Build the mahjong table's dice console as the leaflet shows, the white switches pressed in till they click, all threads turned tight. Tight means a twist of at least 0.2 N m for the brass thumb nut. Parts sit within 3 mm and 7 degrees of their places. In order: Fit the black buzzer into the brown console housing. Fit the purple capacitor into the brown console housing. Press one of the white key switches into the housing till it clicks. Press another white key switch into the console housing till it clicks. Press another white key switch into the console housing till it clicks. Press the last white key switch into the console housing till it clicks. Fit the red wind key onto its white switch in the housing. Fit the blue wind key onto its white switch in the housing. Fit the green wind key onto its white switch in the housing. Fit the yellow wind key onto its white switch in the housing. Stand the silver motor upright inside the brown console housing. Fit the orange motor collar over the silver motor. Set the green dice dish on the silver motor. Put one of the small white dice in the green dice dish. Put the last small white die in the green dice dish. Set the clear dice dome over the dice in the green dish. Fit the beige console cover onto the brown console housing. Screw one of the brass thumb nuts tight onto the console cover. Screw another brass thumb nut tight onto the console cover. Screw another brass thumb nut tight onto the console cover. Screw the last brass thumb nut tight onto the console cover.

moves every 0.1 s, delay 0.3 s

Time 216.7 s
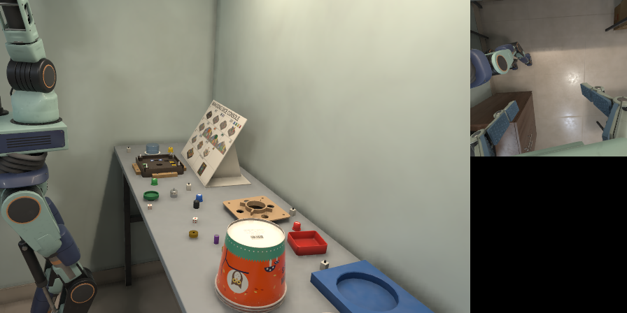C518 R354560431499600500558500419138e340451508

hold
R506495505
R516488513
R528487523500499500500
R537491531
R542496535500499500500
R542499535
R542501535501499500500
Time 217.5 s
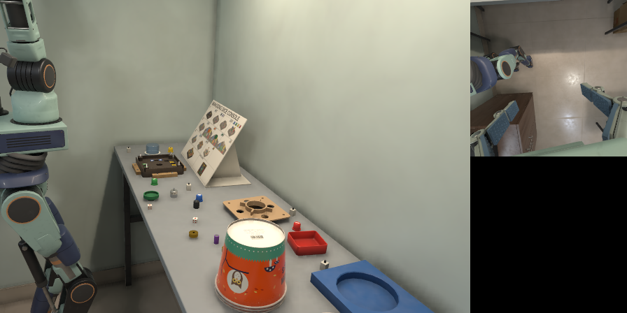C518 R367555442499600499559500419138e343448517

R542502535
R542503536501499499500
R542504536
R542505535
R543506535501499500500
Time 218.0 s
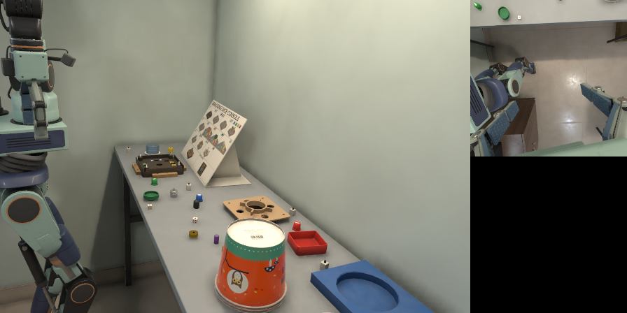C518 R387556460499600500560500420138e346446526

R543506535
R542507535501499499500
R541507535e509502492
R541508535500499499500e511504488
R541509534e516505487
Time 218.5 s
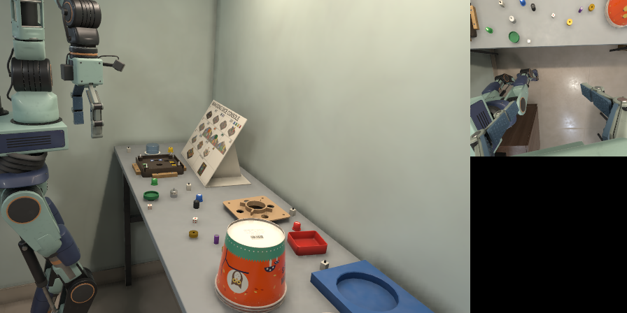C518 R412560482499600500561500421138e351446527

R542510535501499499500
R542511535
R540513534501499500500
R540514534
R539516533500499499500
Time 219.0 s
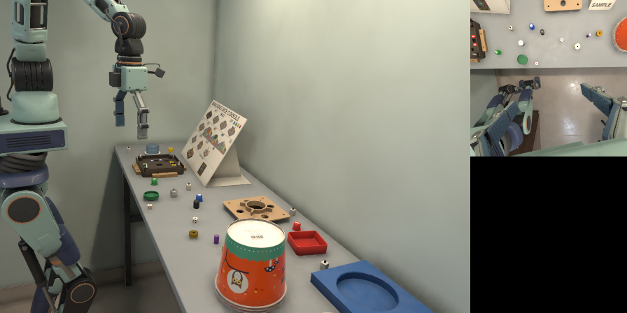C518 R432564499499600500562500422138e361449520

R532518526
R521518517500499499500
R511513509
R504506504
hold
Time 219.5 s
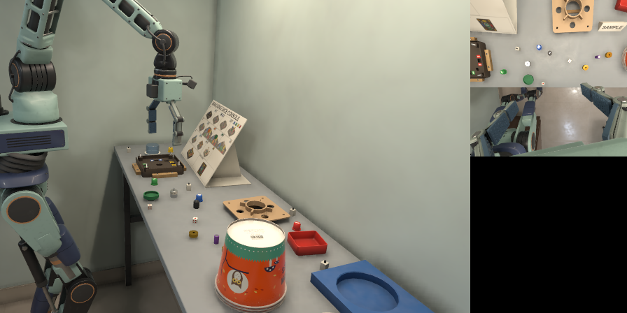C518 R450573514499600500564500423138e377456516

hold
hold
R501502500500500500460
R510510503500500500460
R519520506500500500460e522516490
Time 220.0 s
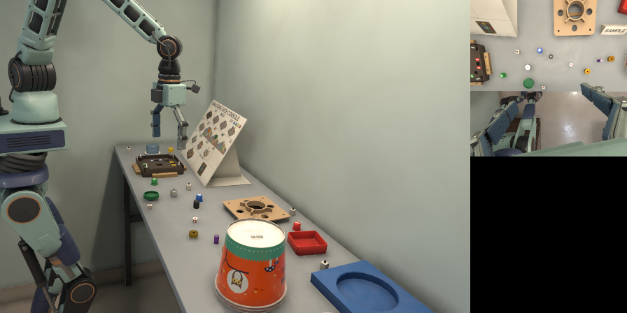C518 R451575515500600500564500423138e378457516

R526530508500500500460
R529535509500500500460
R529538510500500500460
R527540509500500499460
R524542508500500499460
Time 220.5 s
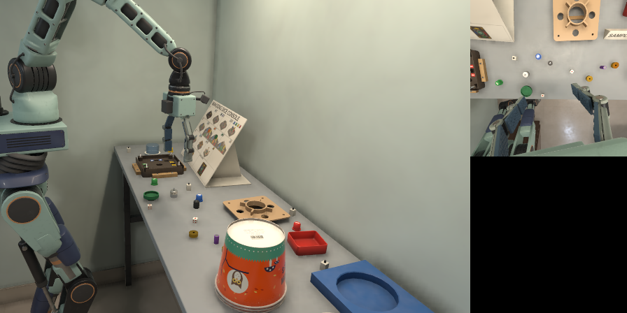C518 R463589519499600500564501423085e391466512

R520542507500500499471
R516543505
R510540503
R505532502
R501522500
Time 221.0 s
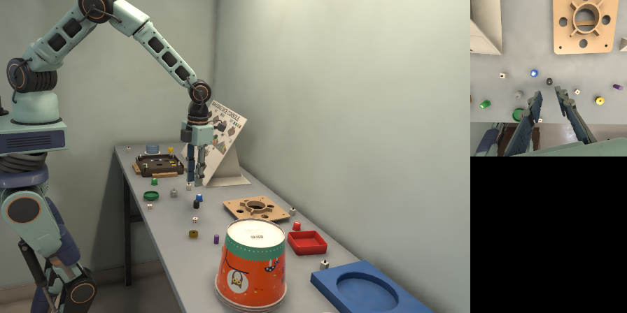C518 R473609522499600500564501423034e408483513

R500511500
hold
R500500500
hold
hold
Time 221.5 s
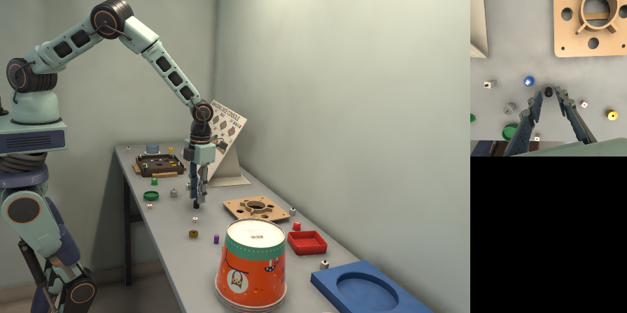C518 R475620523500600500564500423034e413489513

R499507499
R498513498500500500482
R499510499
hold
R500499500
hold
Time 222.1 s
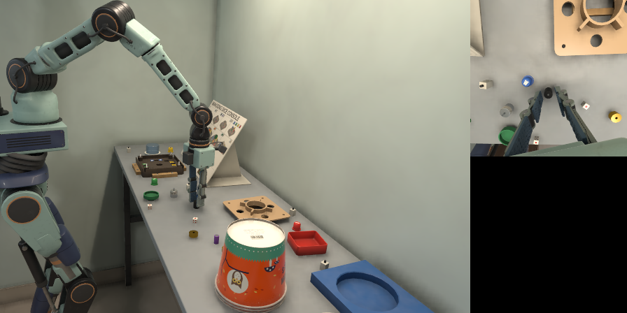C518 R474624522500600500564500423023e414491513

hold
R500498501500500500495
R498485504
R495472511500499500500e488480503
R489468525e487475510
R483474538500498500500e488475518
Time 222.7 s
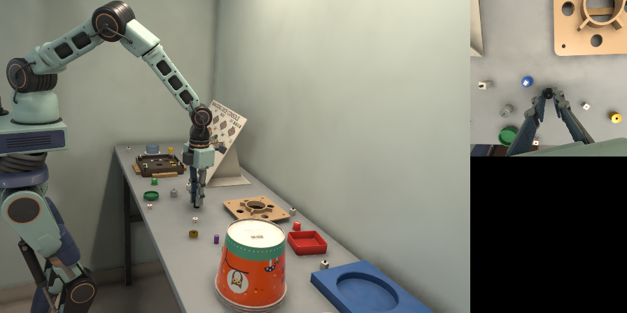C518 R474619524500600500564500423019e413489513

R480481546500497501500e491478523
R479486549500497501500e493482525
R479489550e494484525
R478492550500498501500
R478494550
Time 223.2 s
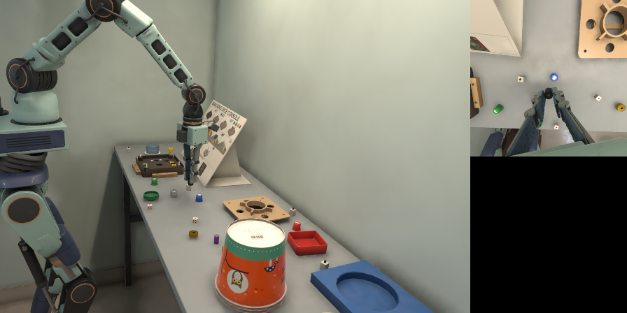C518 R465608543500600500567500426019e406476523

R478496550501498500500
R478497550501498500500
R477498550500498501500
R478500551500498501500
R478501550500498500500
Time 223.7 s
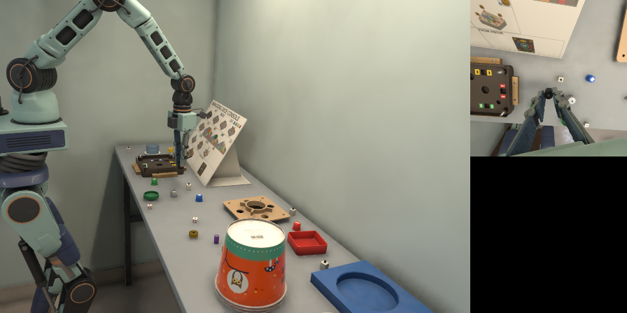C518 R452605570500600500569500428019e403470538

R478502550501497500500e499502526
R478503550e500505526
R478506550500498500500e501507529
R479508550500498500500e501508531
R479513547501497500500
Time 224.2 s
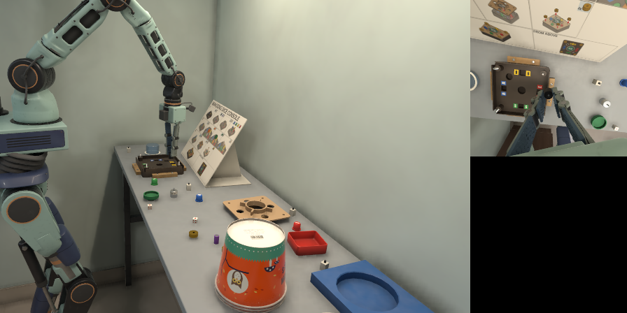C518 R439606600500600500572500431019e402471554

R482517542
R488521526
R495520511
R498513502500500500500
R500504500
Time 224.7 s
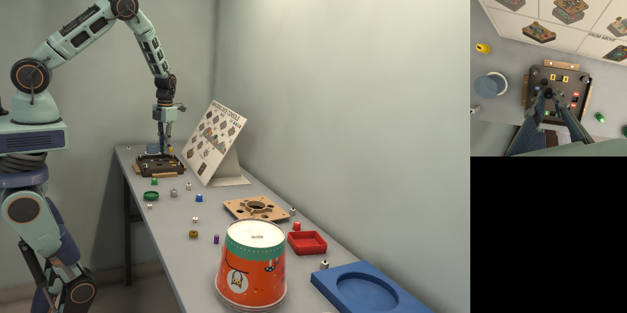C518 R430615620500600500574500433019e403477570

hold
hold
hold
R503500502
R506499504
R508499505
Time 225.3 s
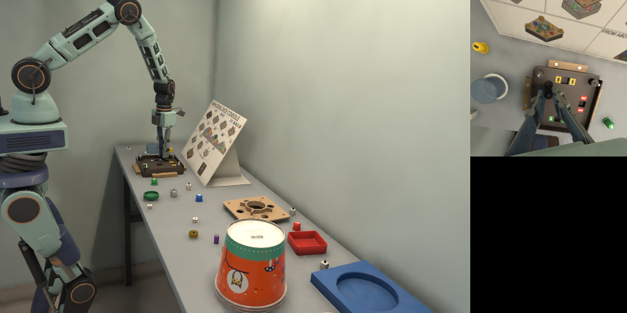C518 R430617620500600500574500433019e404479572

R507499504
hold
hold
hold
R500500500
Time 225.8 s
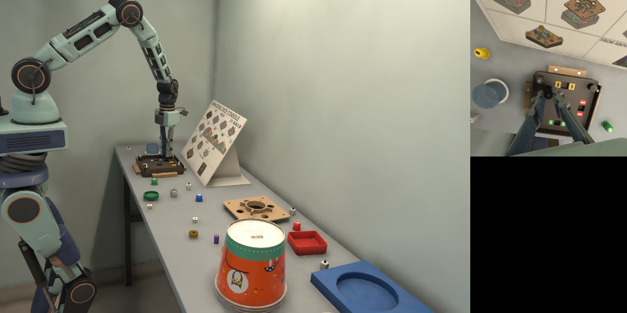C518 R433616622500600500575500433019e405480572

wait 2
R500502500
R500504500
R500505500
R500505500
R500505500
